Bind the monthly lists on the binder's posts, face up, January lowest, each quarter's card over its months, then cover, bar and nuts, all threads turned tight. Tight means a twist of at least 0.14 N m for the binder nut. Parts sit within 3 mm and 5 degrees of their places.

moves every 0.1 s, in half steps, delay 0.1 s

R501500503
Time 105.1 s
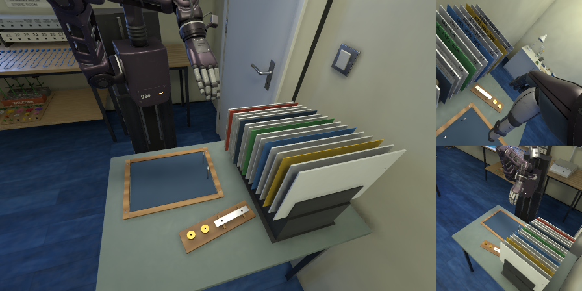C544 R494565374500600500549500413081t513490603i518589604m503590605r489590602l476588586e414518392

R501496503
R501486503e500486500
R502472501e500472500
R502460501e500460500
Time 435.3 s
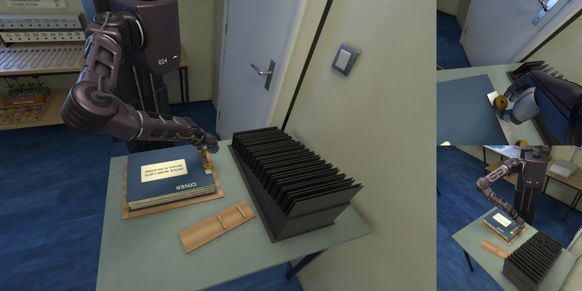C544 R492644391500600500569500572025t509519605i518557605m504556605r490557602l477558592e434564340

R462500507
R503500473
R541500450499500502500
R563502440e542470499
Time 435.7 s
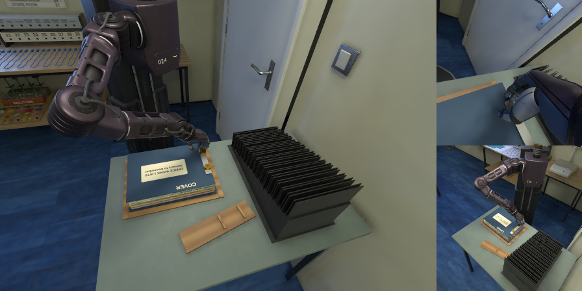C544 R485644394500600500569499573022t513522604i518557605m504556605r490562603l477558592e427566339

R558502457r500494498
R535500494r500499499
R514498519
R505498519
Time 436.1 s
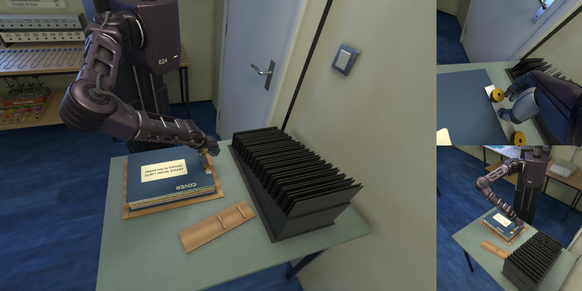C544 R495644387499600500569500572022t513522604i518557606m504556605r490556602l477558592e435562340

hold
hold
hold
hold
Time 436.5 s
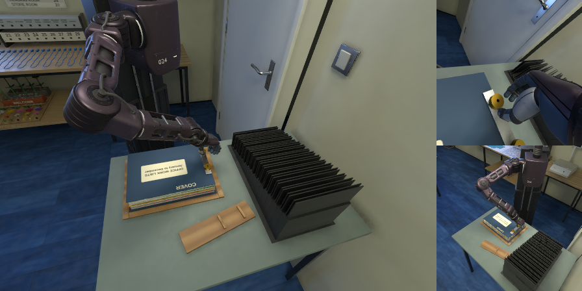C544 R496644389500600500569500572022t513522604i518557605m504556605r490557602l477558592e436563340

hold
R499502502
hold
hold
hold
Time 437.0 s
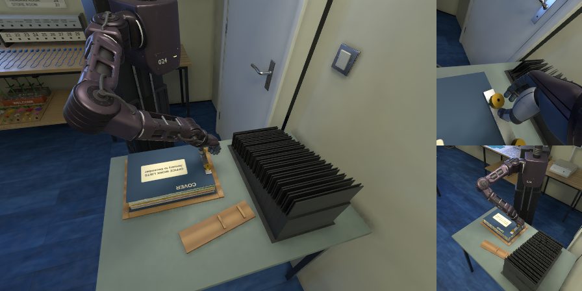C544 R495644389500600500569500572022t513522604i518557605m504556605r490557602l477558592e436563340

R475498526
R452498545
R438498543
R443498525
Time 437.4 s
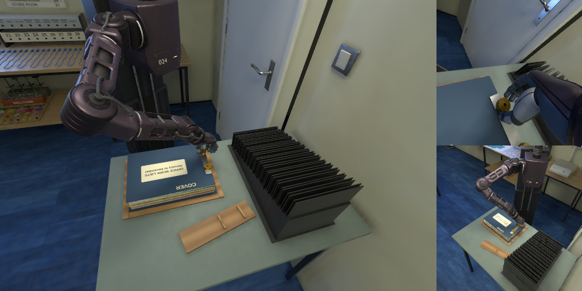C544 R491644392499600500569501572026t509518605i518557605m504556605r490557602l477558592e432565340

R482500490
R524502460r500499500
R555500443
R563502445e539476500
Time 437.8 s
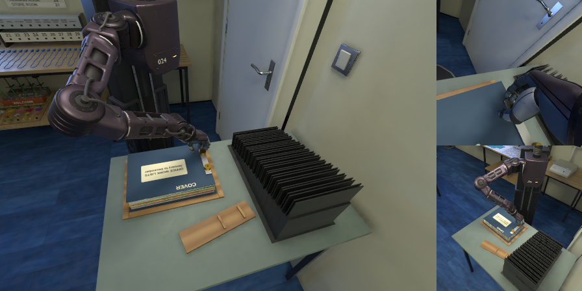C544 R486644393500600500569500573022t513522604i518557605m504557605r490563603l477558592e428565339

R546500474r500497500
R518500514i499494499r500499500
R483500545
R458498556i500499500
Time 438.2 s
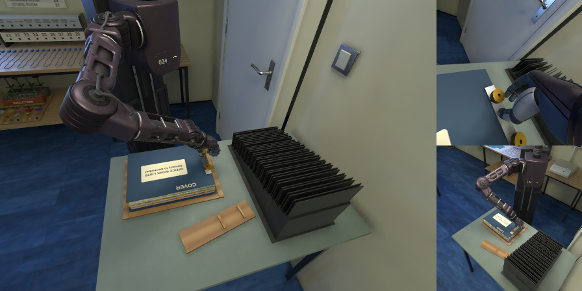C544 R495644387499600500569500572022t513522604i518557605m504556605r490557602l477558592e434563340

R441498544i500501500
R444498524i500501500
R481500488
R524502460
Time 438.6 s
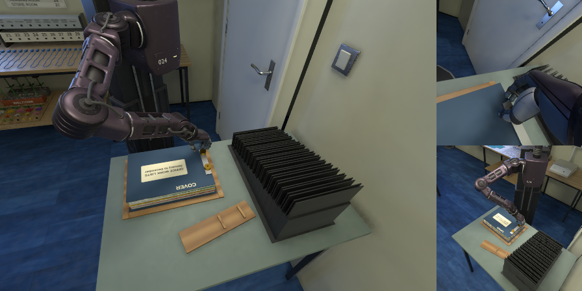C544 R485644395500600500569500572022t513522604i517557605m504556605r489558602l477558592e427568340

R556502446
R563502445r499493499
R546500474e527496503
R519500512i500494499r500499500
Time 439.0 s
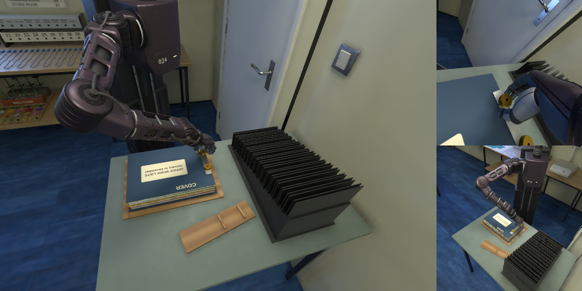C544 R492644387500600500569500573025t513522604i518562606m504558605r489557602l477558592e433562339

R483500545i500498500r500501500
R456500555
R441498544
R446498524
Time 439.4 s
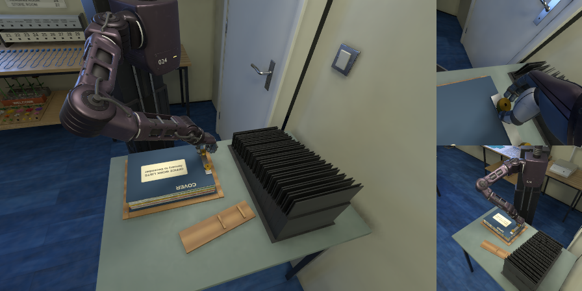C544 R491645392499600500569501572026t510518605i518556605m504556605r489557602l477558592e432566340

R483500488
R524502460
R554502445r500497499
R562502446
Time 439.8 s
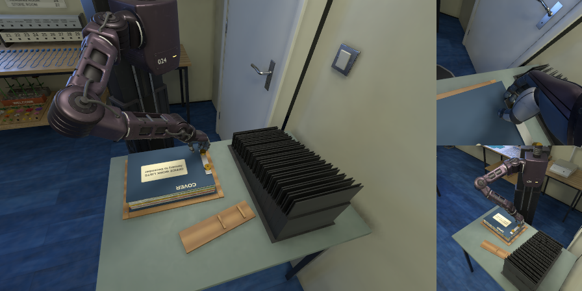C544 R486644393500600500569500573022t513522604i518556605m504557605r490563603l477558592e428566339

R546500474e540482502
R521500511e523500503
R484500543e495518502
R456498555e467530501
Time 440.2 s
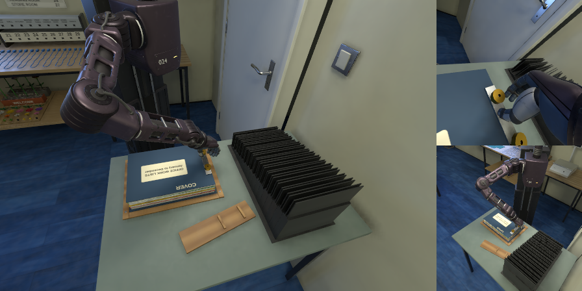C544 R495645387499600500569500572022t513522604i518557606m504556605r489557602l477558592e435562340

R441498544e451526498
R446498524e451514498
R481500489e480490496
R524502460e516468494
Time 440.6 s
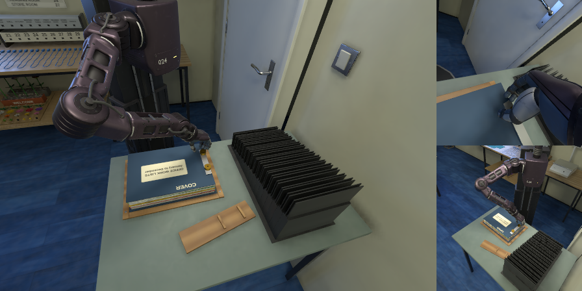C544 R485644395500600500569500572022t513522604i518556606m504556605r489557602l477558592e427567340

R557502444r500498500e537468496
R566502444e539482501
R549500473e527496503
R519500512i499495499e518504503
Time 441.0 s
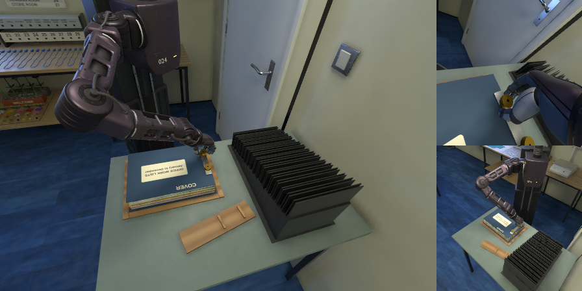C544 R492644387500600500569500573025t513522604i518561606m504558605r490558602l477558592e433563339

R483500545
R456498555
R440498544
R446498524
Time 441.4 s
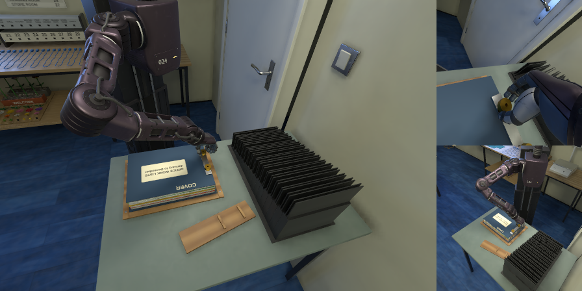C544 R491645392499600500569501572026t510518605i517556605m504556605r490557602l477558592e432566340

R483500488
R523500462
R543500466r499499500
R539500480r499494499
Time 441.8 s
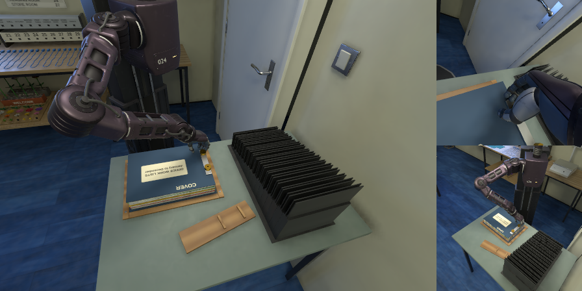C544 R486644393500600500569500573022t513522604i517556605m504556605r491563603l477558592e428565339

R524500491r499495499
Rr500499500
Rm499497500
hold
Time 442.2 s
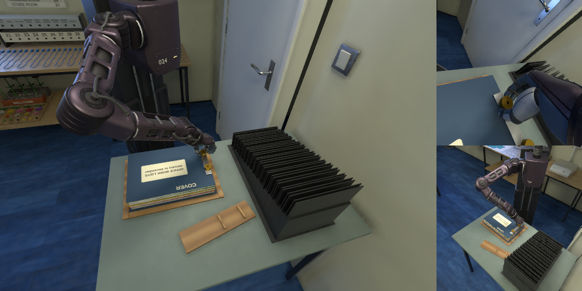C544 R491644390500600500569500572023t513522604i518558606m504557605r489556602l477558592e432564339

hold
Rt500504500m501500500r500494500l500495500
R500498500
R500498500500502500500t500502500r500494500l500494500
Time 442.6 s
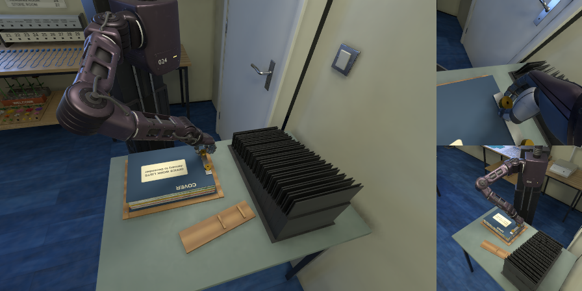C544 R491644390500600500569500572021t513523604i517557606m503557606r489554603l476556592e432564339

R499500502501504498500t500508497i500493498m500495498
R499500502500506500500t501518493i500487496m500492497
R499500502500510500500t503526489i499483494m500490496
R501500503500514500500t503524490i499484495
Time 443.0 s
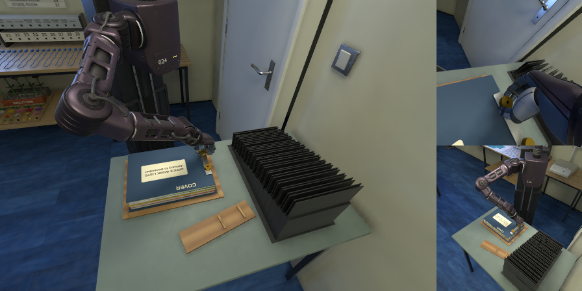C544 R491644390500600500571500570018t512526604i518557605m503556605r489550602l476552592e431565339

R500498504500518500500
R501498503500520500500t504524490
R501498503500524500500
R502498501498526499500t506524490
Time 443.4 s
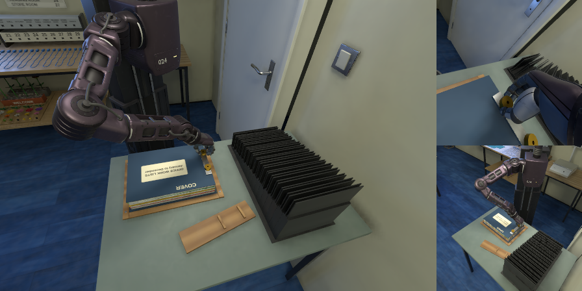C544 R491644390500600500580500560017t510526604i518556605m503555605r489550602l476552592e427569340

R502498501498526499500
R502500501500524500500
R502500501500524500500t509524490
R502498501500518500500
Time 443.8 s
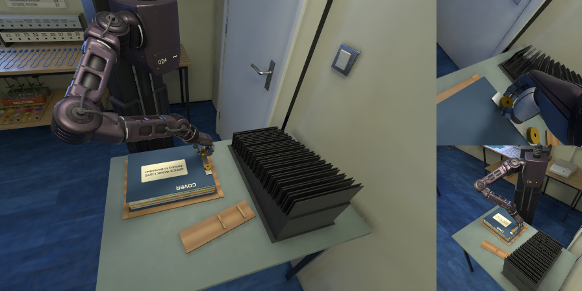C544 R491644390500600500589500546017t509526603i518555605m503556605r489550602l476552592e423574341

R502498501500512500500
R502500501500510500500
R501500503500510500500t510525489
R501498503498510499500
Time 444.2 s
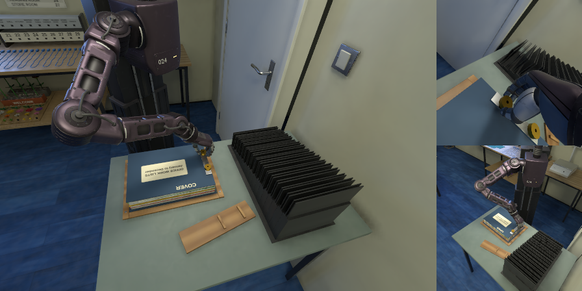C544 R491644390500600500593500538017t509526604i518555605m503555605r489550602l476552592e421576342

R502500501498508499500
R502500501500508500500t512525489
R502498501500510500500
R501498503500510500500
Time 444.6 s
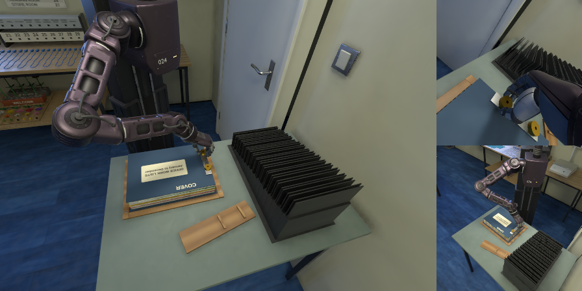C544 R491644390500600500595500532017t510526604i518556605m503555605r489550602l476552592e420578343

R501500503500510500500
R501500503500508500500
R501500503500500500500
Rt513525489m500492497
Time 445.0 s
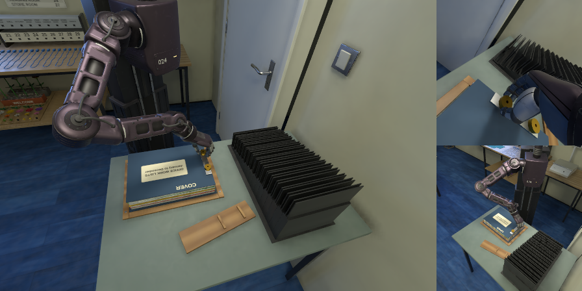C544 R491644390500600500596500528017t510526604i518556605m503555605r489550602l476552592e419579343

hold
hold
hold
R500498500t503520492
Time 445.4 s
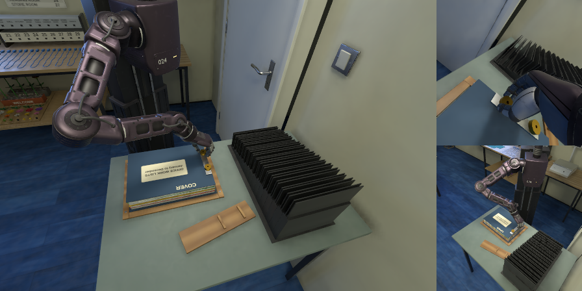C544 R491644390501600500596499529014t521528603i518555605m502555605r489550602l476552592e419579343

Rt499509497i500494498m500497499
R501496498t497498500i500501500m500501500
R500496500500498500500t497497500i500503500m500503500r500503500l500503500
R502496501500486500500t498495500i500504500m500504500r500505500l500505500
R502498501499474502500t498496500i500504500m500504500r500505500l500505500
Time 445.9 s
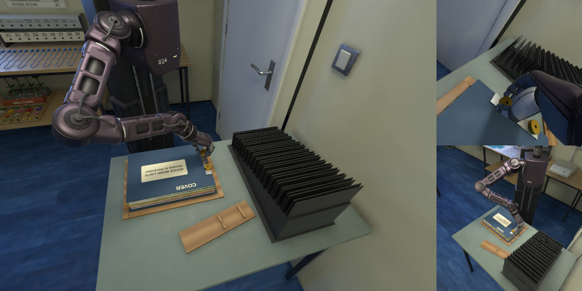C544 R491644390501600500596499530019t519526603i518557605m502557605r489550602l476552592e419578343

R502500501499466502500i500502500m500502500
R499502502500464500500t497496501i499500500m501500500r500507500l500507500
R498500504500464500500t496496501i500499500
R499500502500464500500t496497501m501500500
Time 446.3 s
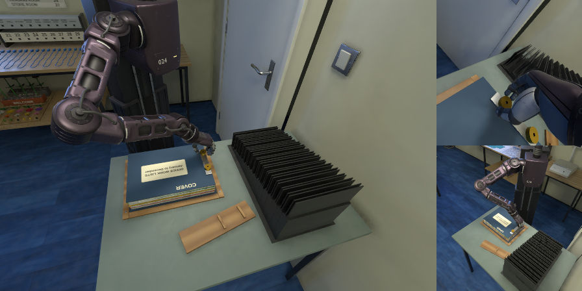C544 R491644390500600500587500549026t517522604i518561605m502560605r489556602l476558592e422573341

R499500502499464502500
R502500501497466501500
R502500501498478499500t499500500
R501500503500492500500l501500500e512488498
